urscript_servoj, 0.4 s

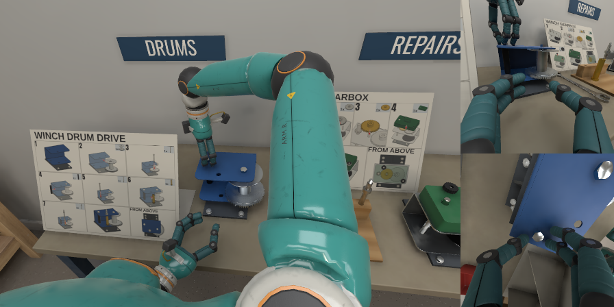R joints 114 45 -106 73 -64 72 30, 565 -135 143, -2 0 -100, -96 -26 2, 29, tips 0 -22 145, 12 29 147, -12 20 147. L joints 17 14 -58 112 -58 -31 155, 378 -124 74, 79 -61 0, -61 -79 0, 38, tips 0 28 145, 12 -27 147, -12 -27 146. Torso joints 463. Base. Camera -11 -182 648, 75 -4 -66, -10 -99 -6
servoj([1.9953, 0.7783, -1.8450, 1.2806, -1.1251, 1.2559, 0.5155]) # right
rq_move(196) # right
set_thumb([0.000, -0.022, 0.145]) # right
set_index([0.012, 0.029, 0.147]) # right
set_middle([-0.012, 0.020, 0.147]) # right
servoj([0.3049, 0.2360, -1.0196, 1.9515, -1.0175, -0.5398, 2.7070]) # left
rq_move(179) # left
set_thumb([0.000, 0.028, 0.145]) # left
set_index([0.012, -0.027, 0.147]) # left
set_middle([-0.012, -0.027, 0.146]) # left
set_torso([0.463])
set_base([0.000, 0.000, 0.0000])

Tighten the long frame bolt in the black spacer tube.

servoj([1.9518, 0.7951, -1.7510, 1.2870, -1.1923, 1.3027, -0.1261]) # right
rq_move(255) # right
set_thumb([0.000, 0.001, 0.136]) # right
set_index([0.012, 0.008, 0.141]) # right
set_middle([-0.012, 0.003, 0.140]) # right
servoj([0.3046, 0.2362, -1.0196, 1.9511, -1.0179, -0.5394, 2.7079]) # left
rq_move(178) # left
